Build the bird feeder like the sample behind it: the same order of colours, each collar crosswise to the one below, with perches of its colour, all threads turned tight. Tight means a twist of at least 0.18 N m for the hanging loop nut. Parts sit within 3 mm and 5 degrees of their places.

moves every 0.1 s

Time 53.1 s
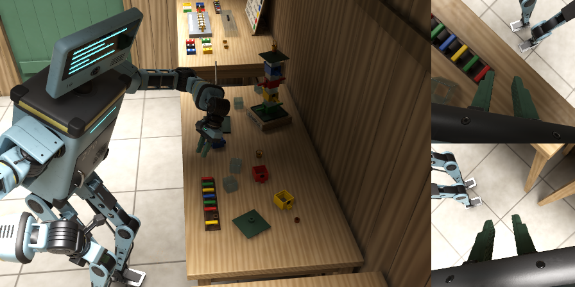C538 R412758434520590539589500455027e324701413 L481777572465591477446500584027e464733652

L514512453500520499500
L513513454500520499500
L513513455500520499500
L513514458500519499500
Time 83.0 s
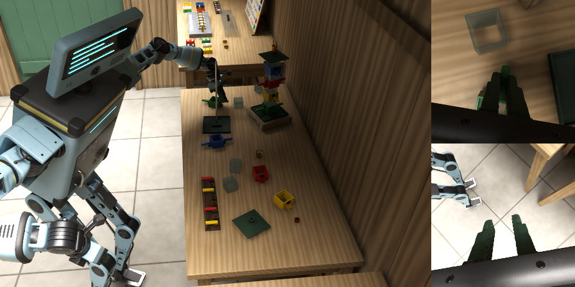C538 R412758434520590539589500455027e324700413 L508799713537591484460500408011e429712686

L500510503
L500508500
L500508500
L500509500
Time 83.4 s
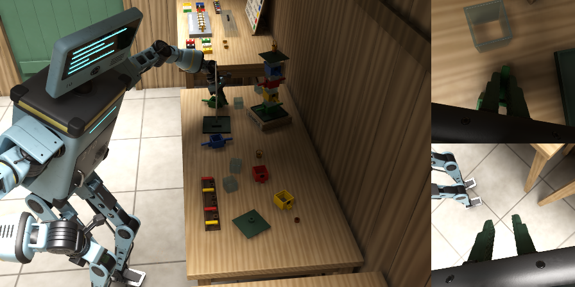C538 R412758434520590539589500455027e324700413 L508803714537591484460500408011e431715685

L500510500
L500506500
L500502500
hold
hold
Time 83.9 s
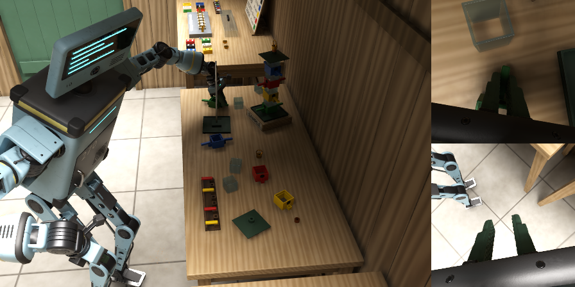C538 R412758433520590539589500455027e324700413 L508805714537591484460500408011e432717685

L500502500500500500516
hold
hold
hold
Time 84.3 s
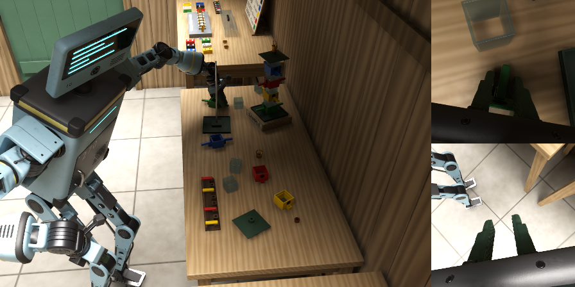C538 R412758434520590539589500455027e324700413 L508805714537591484460500408027e432717685

L498495500
L496487501
L491479502500501500500
L486474500500502500500
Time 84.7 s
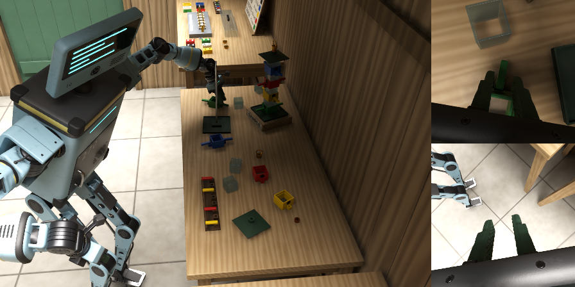C538 R412758434520590539589500455027e324700413 L505799714537591484459500409027e429712686

L481476493500506500500
L477483482500511500500
L473491471500515500500
L469496463500519500500e478477504
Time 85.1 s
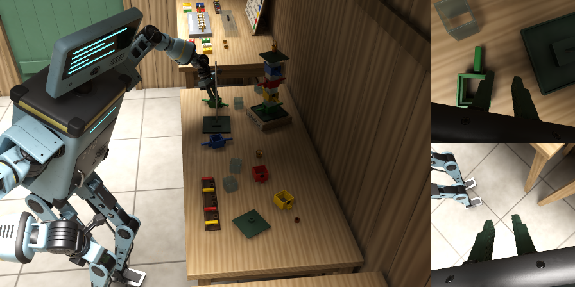C538 R412758434520590539589500455027e324700413 L494792705534591478444501417027e421698689

L466498458499522500500
L465498456499522501500
L464498456500522501500
L464498457500523500500
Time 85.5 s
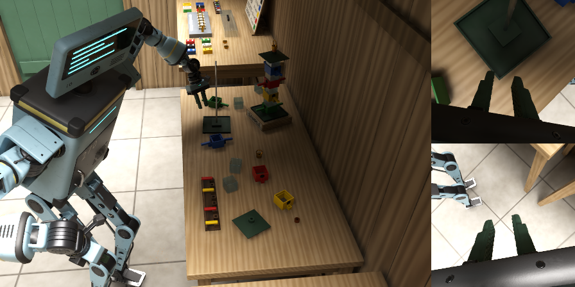C538 R412758434520590539589500455027e324700413 L478791686524591468420501441027e412689689

L465498457500523500500
L464498457500522501500
L464498458500522501500
L465498457499523500500
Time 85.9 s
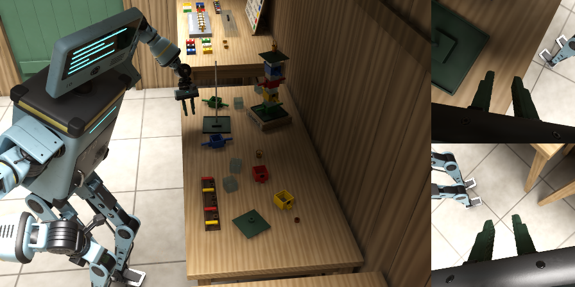C538 R412758434520590539589500455027e324700413 L462790667512592462404500471027e406681688

L467499456499523500500
L469499455500523501500
L475498452500525501500
L484497450500526500500
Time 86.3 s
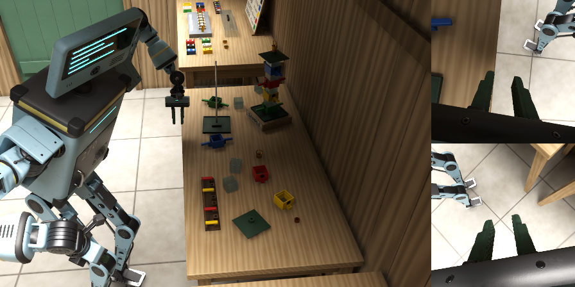C538 R412758434520590539589500455027e324700413 L450789647497591460400500508027e408677687

L493498449500527500500e522511500
L502498449500526501500
L511498451500525501500
L519497453499524500500
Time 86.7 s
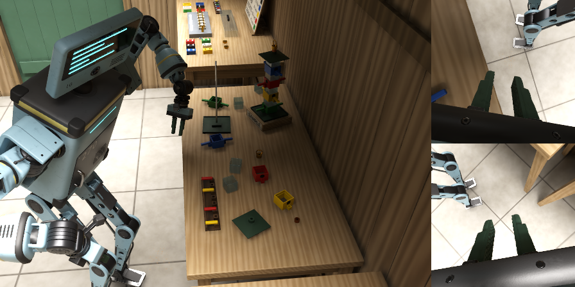C538 R412758434520590539589500455027e324701413 L452788624481591464411500546027e419686687

L524498455499523500500
L527498457500522500500
L528498457500521500500
L528498457500521500500e539574469
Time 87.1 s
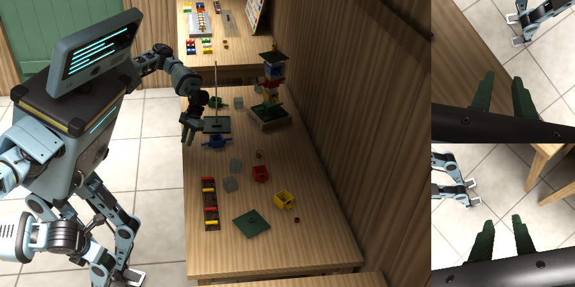C538 R412758434520590539589500455027e324701413 L464788605470591472432500573027e434718684

L527498457500522500500
L527498457500523500500
L527499457500522500500
L528498457500522500500
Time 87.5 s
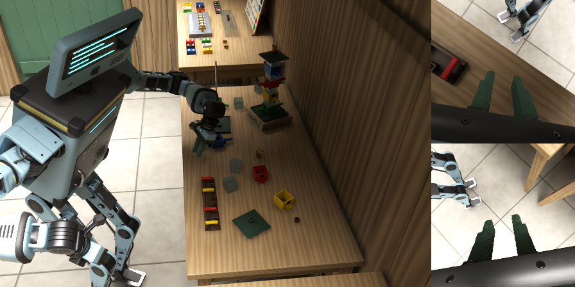C538 R412758434520590539589500455027e324700413 L476787586462591484460500592027e452741662

L527498458500522500500e537510444
L526499460500520500500e536493449
L522503467500517499500e528488458
L515511477500512499500e516496469
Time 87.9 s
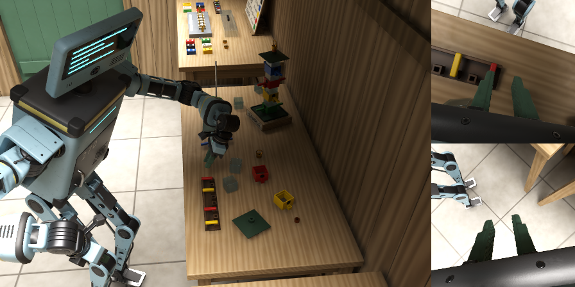C538 R412758433520590539589500455027e324700413 L487787570460591496488499599027e467741639

L509517486499507500500
L505521493499503500500
L502516498
L500508500
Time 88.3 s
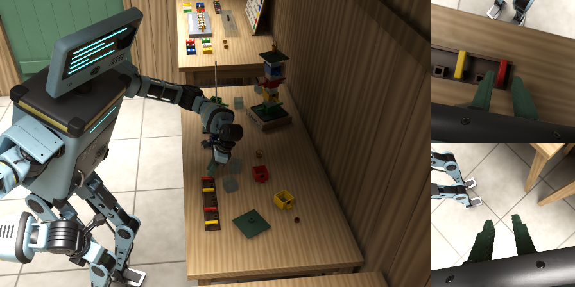C538 R412758434520590539589500455027e324700413 L488794567459591497492500600027e468743633

hold
hold
hold
L498506499
L495513499500501500500
